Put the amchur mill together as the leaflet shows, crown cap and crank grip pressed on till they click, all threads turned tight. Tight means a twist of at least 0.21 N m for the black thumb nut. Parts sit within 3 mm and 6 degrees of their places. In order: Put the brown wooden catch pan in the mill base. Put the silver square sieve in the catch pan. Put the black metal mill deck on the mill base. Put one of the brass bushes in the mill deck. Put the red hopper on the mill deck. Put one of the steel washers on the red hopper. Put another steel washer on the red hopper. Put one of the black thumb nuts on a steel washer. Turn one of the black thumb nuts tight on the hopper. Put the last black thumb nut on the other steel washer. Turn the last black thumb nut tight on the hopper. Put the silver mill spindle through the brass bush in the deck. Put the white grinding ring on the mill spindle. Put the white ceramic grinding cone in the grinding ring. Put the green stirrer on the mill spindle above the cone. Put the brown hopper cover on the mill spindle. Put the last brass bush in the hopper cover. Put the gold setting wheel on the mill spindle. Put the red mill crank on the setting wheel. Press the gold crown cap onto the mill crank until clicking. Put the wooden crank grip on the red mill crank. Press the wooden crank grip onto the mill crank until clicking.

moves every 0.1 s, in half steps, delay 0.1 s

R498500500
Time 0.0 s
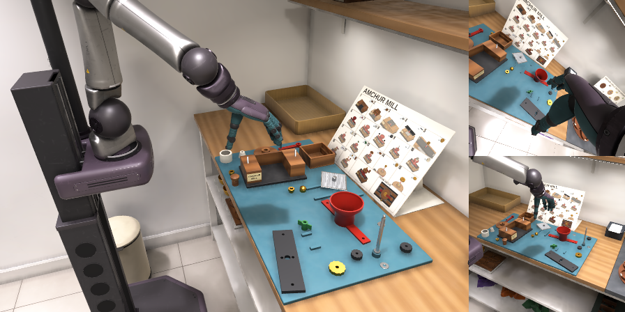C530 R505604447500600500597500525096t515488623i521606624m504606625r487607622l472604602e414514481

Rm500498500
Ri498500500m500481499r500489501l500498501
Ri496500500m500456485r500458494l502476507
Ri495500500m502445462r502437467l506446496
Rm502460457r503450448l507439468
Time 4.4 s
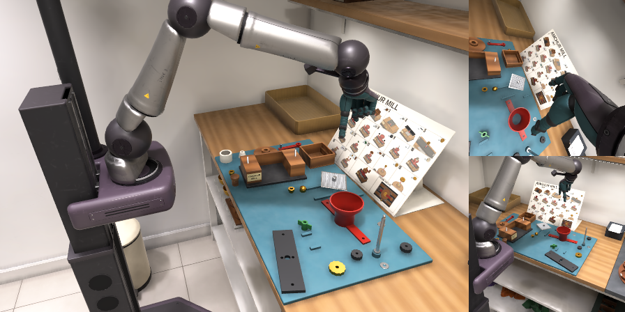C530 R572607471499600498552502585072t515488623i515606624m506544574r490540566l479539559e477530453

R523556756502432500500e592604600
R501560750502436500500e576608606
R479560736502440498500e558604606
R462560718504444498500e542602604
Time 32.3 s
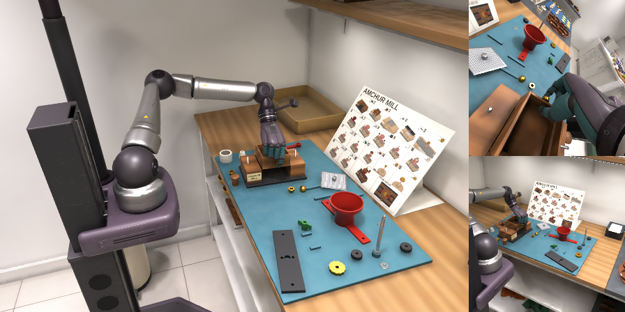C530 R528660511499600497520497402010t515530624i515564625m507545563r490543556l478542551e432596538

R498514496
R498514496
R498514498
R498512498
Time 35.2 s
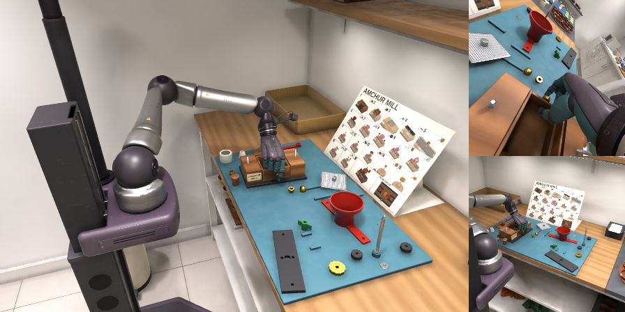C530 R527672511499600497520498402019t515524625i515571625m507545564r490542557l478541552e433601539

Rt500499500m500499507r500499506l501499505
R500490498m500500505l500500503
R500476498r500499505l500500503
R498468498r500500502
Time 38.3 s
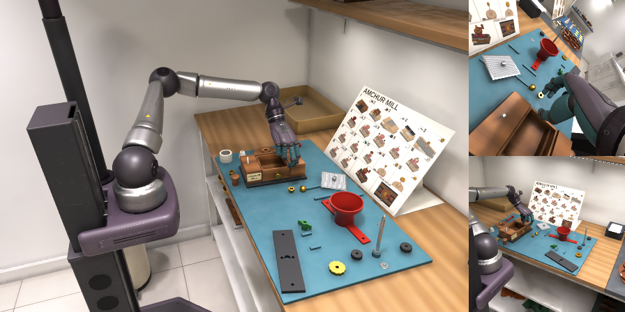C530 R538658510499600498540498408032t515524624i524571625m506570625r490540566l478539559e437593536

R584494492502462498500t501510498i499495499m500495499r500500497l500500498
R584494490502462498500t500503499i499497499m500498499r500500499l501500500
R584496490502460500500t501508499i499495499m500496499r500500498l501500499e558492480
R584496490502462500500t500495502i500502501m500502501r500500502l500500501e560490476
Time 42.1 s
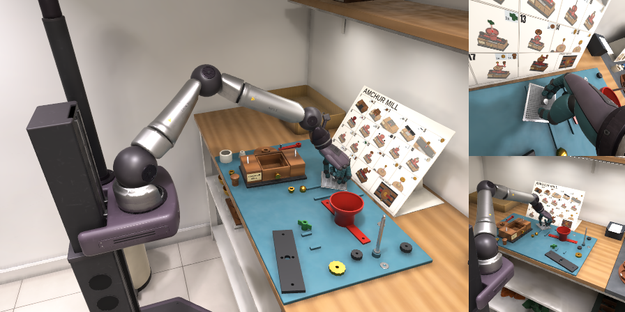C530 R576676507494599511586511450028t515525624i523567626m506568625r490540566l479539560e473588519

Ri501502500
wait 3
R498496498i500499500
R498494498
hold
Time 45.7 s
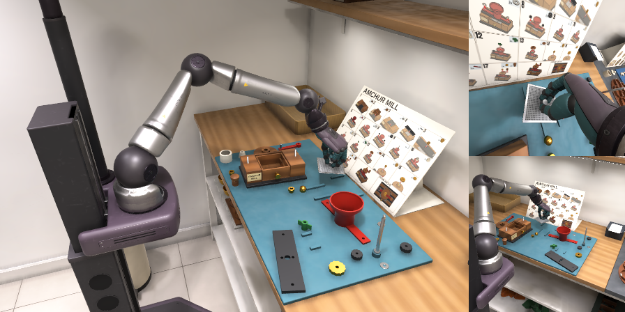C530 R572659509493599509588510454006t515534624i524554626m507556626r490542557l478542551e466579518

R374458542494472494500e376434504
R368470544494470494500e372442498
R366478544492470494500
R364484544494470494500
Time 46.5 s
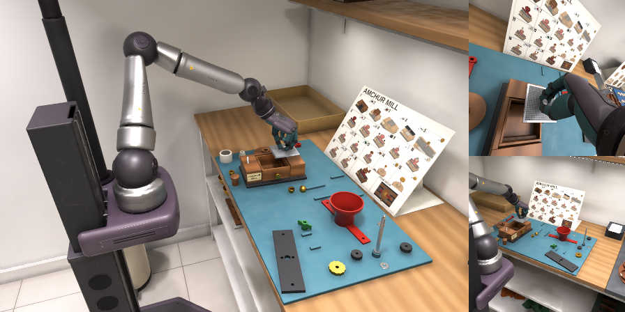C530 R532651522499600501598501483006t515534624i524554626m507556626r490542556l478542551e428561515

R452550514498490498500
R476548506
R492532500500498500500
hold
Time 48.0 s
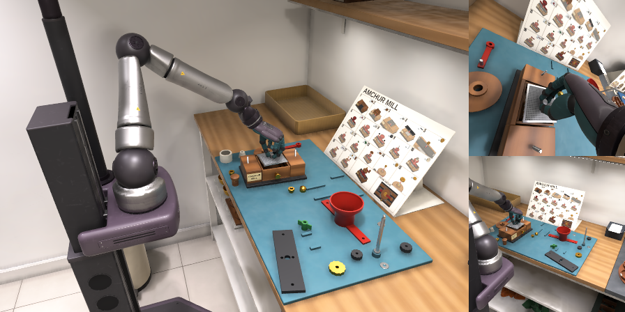C530 R524660525500600500599500489006t515534624i524554626m507556626r490542556l478542551e422561516

R502508498502512500500
R502510498
R500510498t502508498i498494498m499494497r500501500
hold
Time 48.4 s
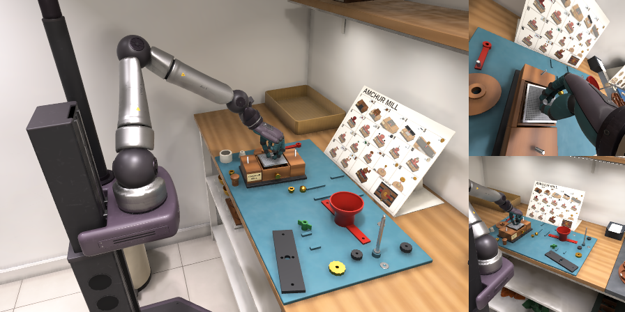C530 R525661525500600501599500484006t515534624i524554626m507556626r490542556l478542551e422563518

R498506496
R498506496
R498506498
R498506498
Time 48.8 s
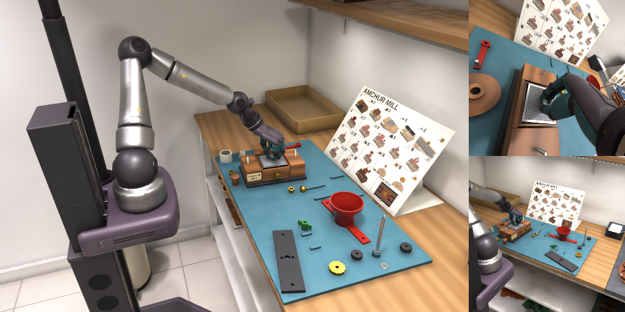C530 R525662525500600501599500483006t516534625i524554626m506555625r490543556l478542551e422564518

R498506498
R498508498
R500510498
R500512498
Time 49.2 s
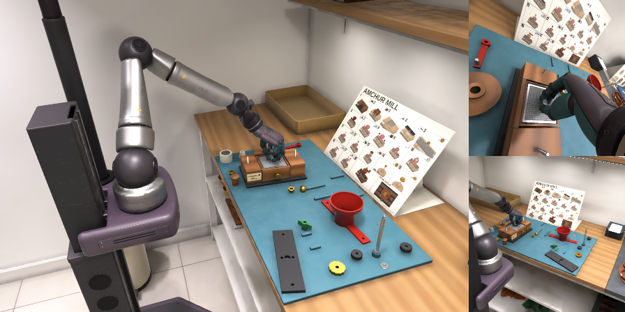C530 R525664525500600501599500483006t516534625i524554626m506555625r490543556l478542551e423565519

R500512496
R500512496
R498512496t500509497m500496498
R498510498
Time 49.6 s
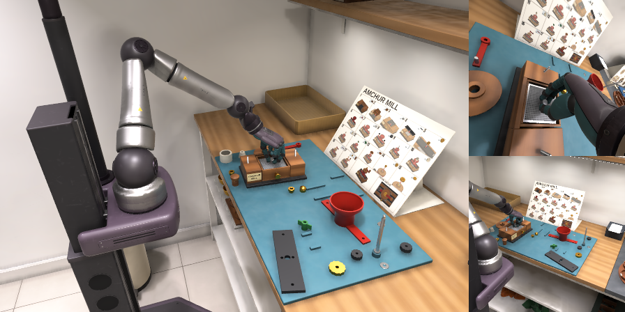C530 R525666525500600501599500483006t516534625i524554626m506555625r490543556l478542551e424565519

R498510498
R498508498
R498506498
hold
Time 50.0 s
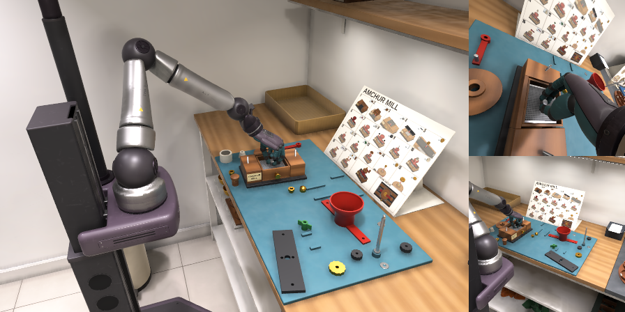C530 R525668525500600501599500483006t515534624i524554626m506555625r490543556l478542551e424566520

hold
R500498498
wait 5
Rt500506499i499497499m500498499
Rt500501500i500499500m500499500
Rt500499500i500502500m500502500
Rt500497500i500504500m500504500
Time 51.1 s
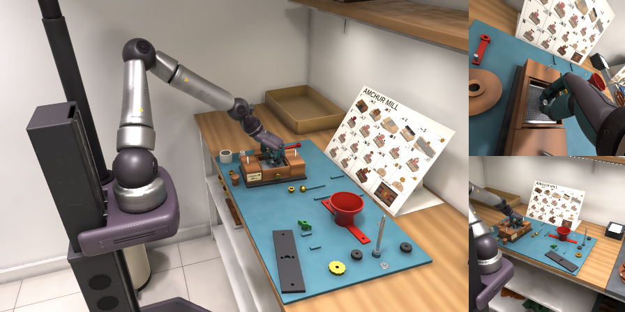C530 R525668525500600501599500483007t515533625i524555626m506555625r490543556l478542551e424566520

Rt500494500i500509500m500508500r500499501l500500501
Rt500490500i500513500m500511500r500498503l500498504
Rt500495500i500509500m500508500r500497504l500499503
Rt500499500r500499506l501498505
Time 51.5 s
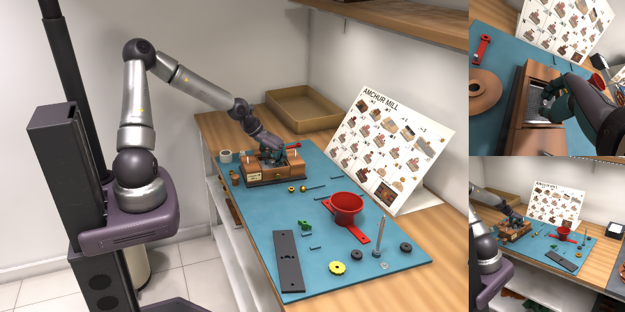C530 R525668525500600501599500483021t515527625i524563626m506563625r490542557l478541552e424566520

Rr500499505l500500503
Rr500500504l500500503
R498492498t500494500i500507500m500507500l500500502
R498468496t500481500i500519500m500519500r500500502
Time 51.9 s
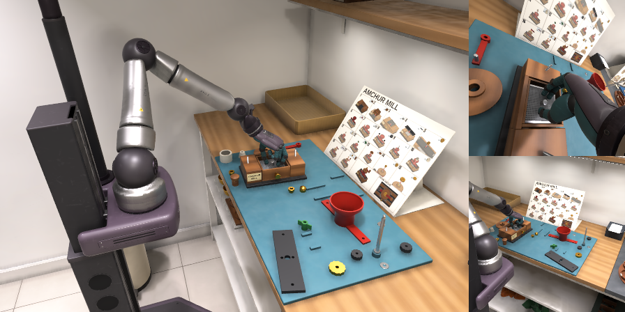C530 R525668525500600501599500483027t515526625i524568626m506568625r490540564l478540557e424566520

R498444484t500479500i500521500m500521500
R498432450500498500500m500515500l501500501
R496440410500496500500
R498464370500494500500l500499501
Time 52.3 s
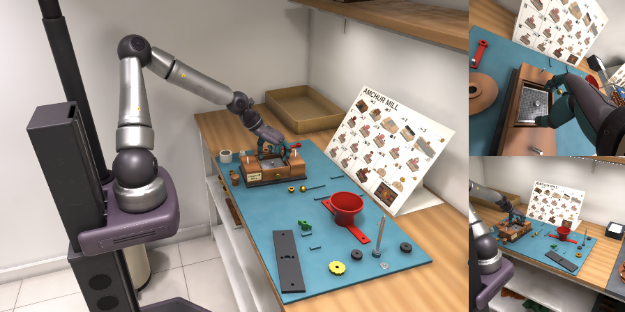C530 R525660522500600501599500484070t515505625i524589626m506589625r490540566l479540559e422563517

R498490346500494500500
R498510336500494500500
R496516338500492500500
R496516354500492500500
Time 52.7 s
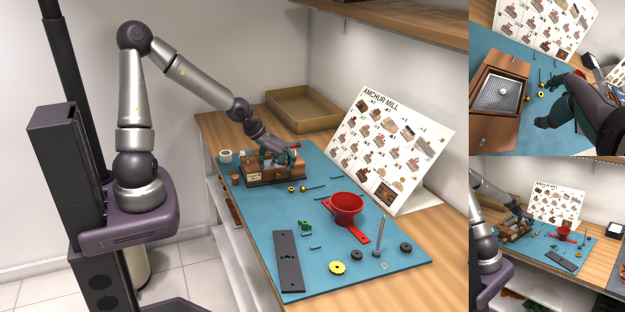C530 R525658498500600501599500487072t515504625i524590626m506590625r490540566l478539560e429551502

R496514370
R496512386500494500500
R496510402
R496508414500496498500
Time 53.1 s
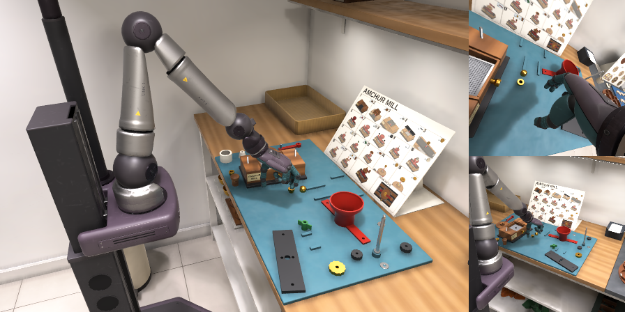C530 R525661478499600501600501491072t515504625i524590626m506590625r490540566l478539560e439543483

R498508424498496498500
R498508428
R498506430500496500500
R498506430500496500500
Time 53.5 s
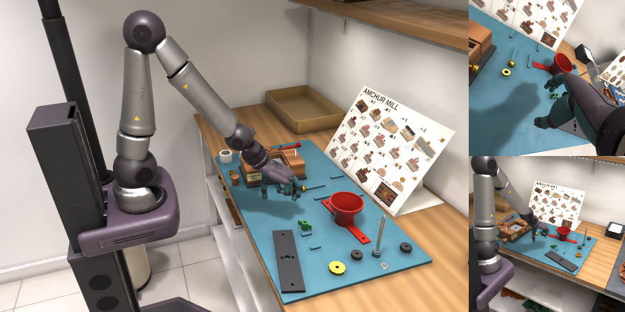C530 R525663466500600500600500493072t515504625i524590626m506590625r490540566l478539560e444540469

R498506430
R498506430500496500500
R498506430
R498508428500496500500
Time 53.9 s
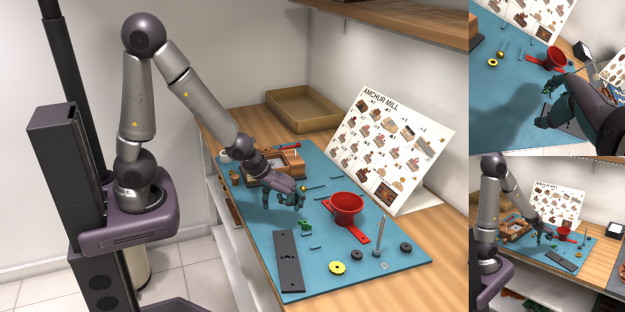C530 R525664456499600500600501495072t515504625i524590626m506590625r490540566l478539560e446540457

R498508424
R498508418500496498500
R498508414
R498510406500496498500
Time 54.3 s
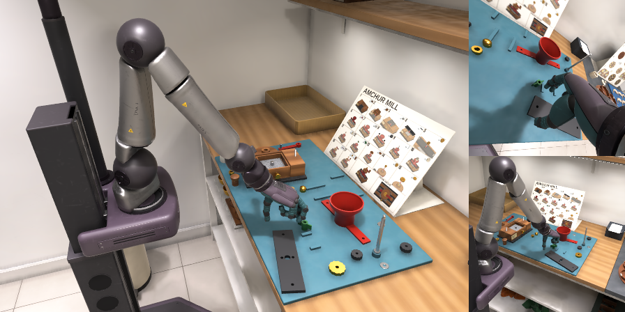C530 R525665444499600500600501497072t515504625i524590626m506590625r490540566l478539560e447541444

R498514390
R498520388500496500500
R498524406
R498524434
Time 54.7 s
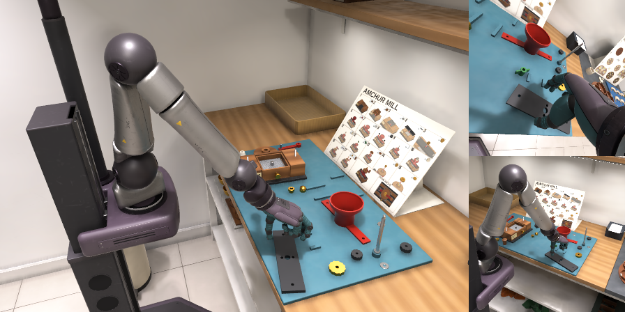C530 R525668428500600500600500499072t515504625i524590626m506590625r490540566l478539560e445544427

R498518464
R498512482
hold
hold
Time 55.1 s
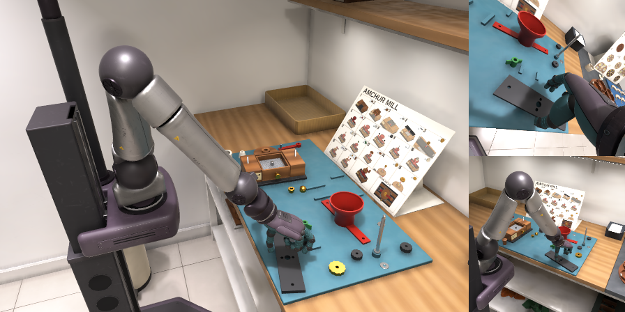C530 R525671422500600500600500500072t515504625i524590626m506590625r490540566l478539560e445548418

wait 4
R498498502
hold
hold
hold
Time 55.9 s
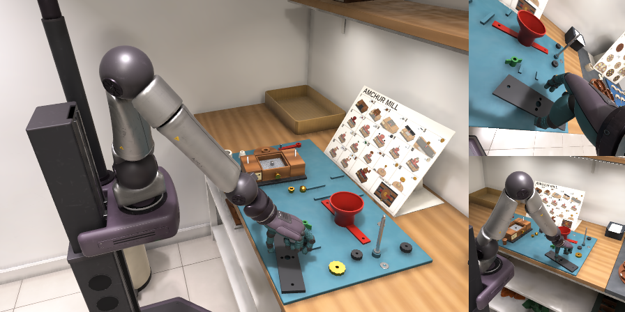C530 R525671422500600500600500500072t515504625i524590626m506590625r490540566l478539560e445548418

R500518502
R500536502
R500548502
R498546502
R498532500
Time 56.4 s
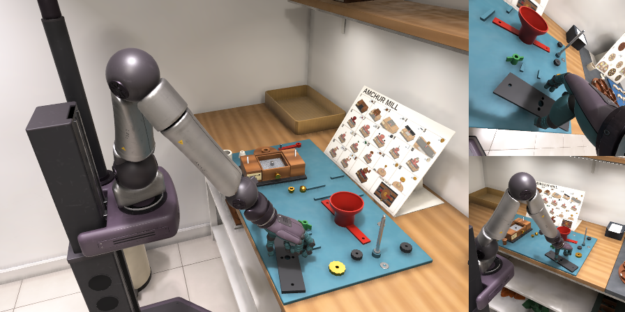C530 R525675422500600500600500500072t515504625i524590626m506590625r490540566l478539560e449550417

hold
hold
Rt500504500i500497500m500495501
Rm500495501
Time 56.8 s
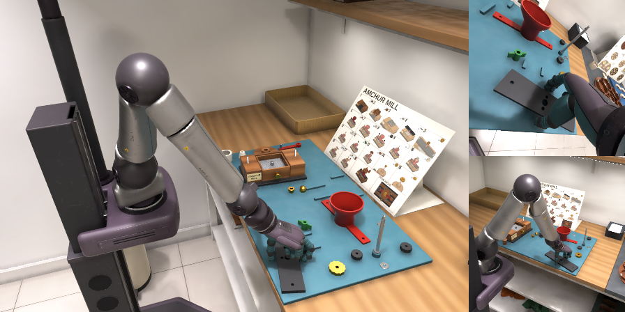C530 R525679422500600500600500500071t515504625i524590626m506590625r490540566l478539560e453551416

Rm500495500
Rt500504500i500497500m500495500
Ri500497500
Ri500497500m500495500
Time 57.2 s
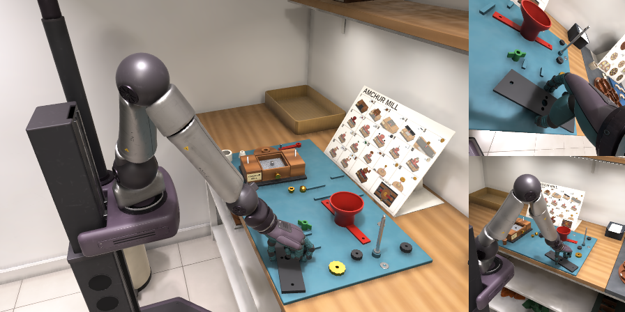C530 R525679422501600500600499500065t515507625i524586626m506588625r490540566l478539560e453551416

Rt500504500i500497500
Ri500496500
Rt500504500i500496500
Rt500504500i500496500
Rt500504500i500495500m500499500
Rt500504500i500500499
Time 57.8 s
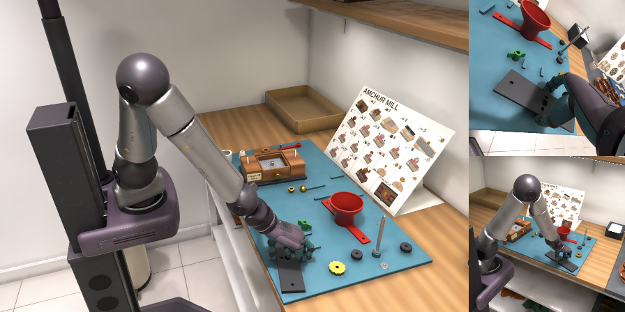C530 R525679422500600500600500500060t515509625i524581625m507588625r490540566l478539560e453551416

Rt500504500
Rt500504500
Rt500504500m500499500
Rt500505500
Rm500499500
hold
Rm500499500
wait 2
Rt501506499i499497500m500497500
Rt501520497i499490499m499490499r500500498l501501498
Rt502533493i499483498m499483498r500500497
Rt503536492i499482498m499483498l501501497
Rt503537490i498477496m500486497r500500497
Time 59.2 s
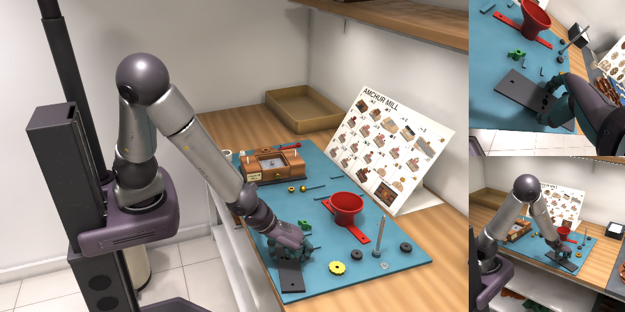C530 R525679422500600500600500500053t515514624i524581625m506582624r490540564l479539558e453551416

Rm500486497r500500497l500500498
Rr500500497l500500498
Rm500486497r500500497l500500498
hold
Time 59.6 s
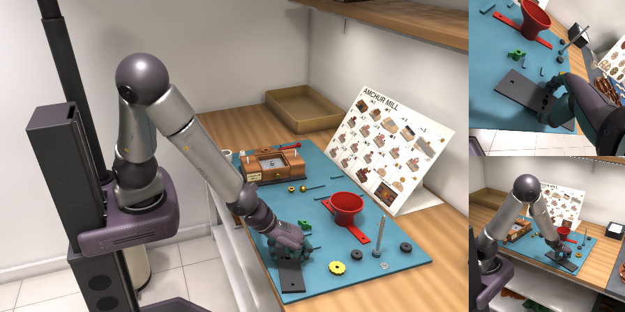C530 R525679422500600500600500500052t515514624i524581625m506581625r490540560l479540555e453551416

Rr500501497l500501498
R498500500
R498484502
R500464506500504500500r499501499l500501498
R500440530500512500500
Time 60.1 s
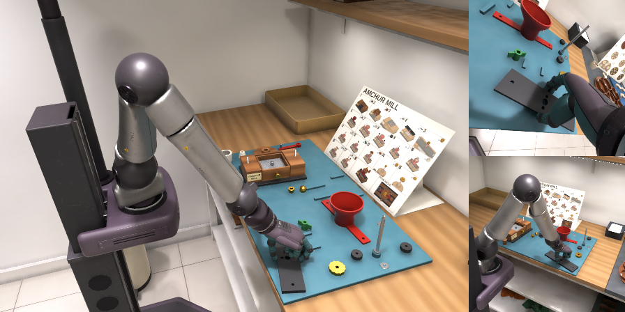C530 R525679422500600500600500500052t515514624i524581625m506582625r490541557l478541553e452551416

R500428554500522500500
R498436566500524500500m499485497r500502499
R498456562500522498500
R498472552500518498500
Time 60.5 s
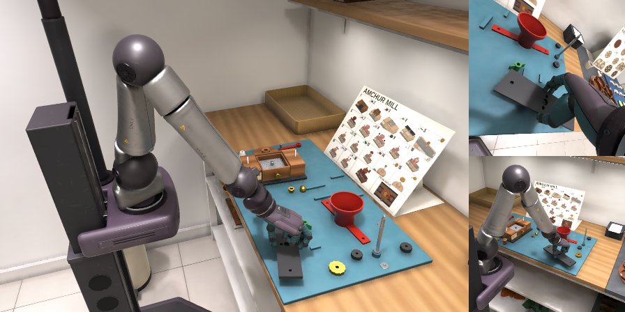C530 R525670428499600500600501491052t514514624i524581625m506582625r490542556l478542551e449544430

R498482546500516500500
R500484544500516500500
R500486544500514500500
R500486544500514500500
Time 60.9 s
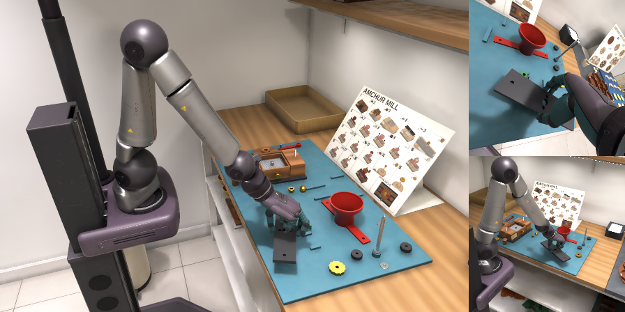C530 R525666436500600500598500481052t514514624i524581625m506582625r490543556l478542551e449541446

R498486542500514500500
R498488542500516500500
R498488540500516500500
R500490540500516500500t505536490i498477496m500485496
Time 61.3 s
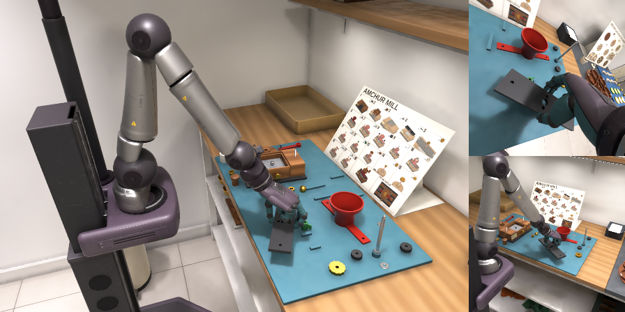C530 R525665443500600500596501473052t514514624i524581625m506582625r490543556l478542551e449540459

R500488540500516500500
R500488540498516498500
R500488540498516498500
R500488542498516498500
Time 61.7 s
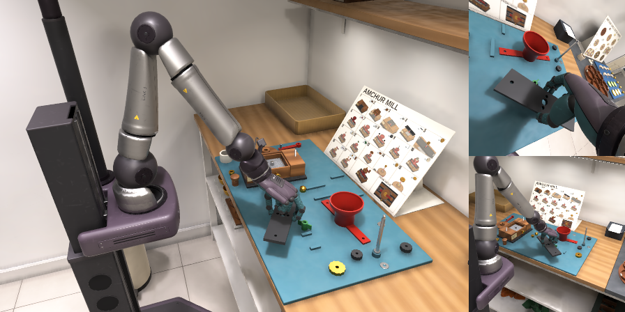C530 R525664449499600500594501465052t515514624i524581625m506581625r490543556l478542551e447542474

R500486554500522500500
R500482566500528500500e454554642
R500480578500532500500e442568650
R500476592500538500500
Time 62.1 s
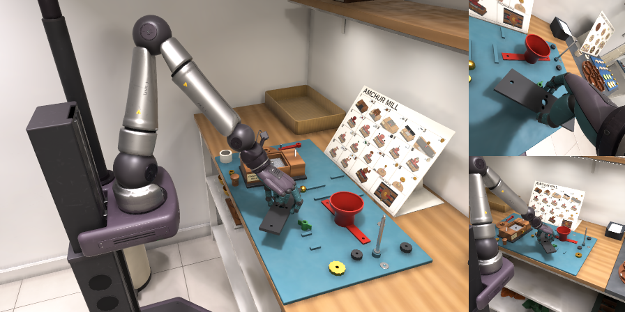C530 R525662457499600500589501454052t515514624i524581625m506581625r490543556l478542551e443547492

R500472612500548498500
R498468634500558498500
R498466650500564498500
R498464656500566500500
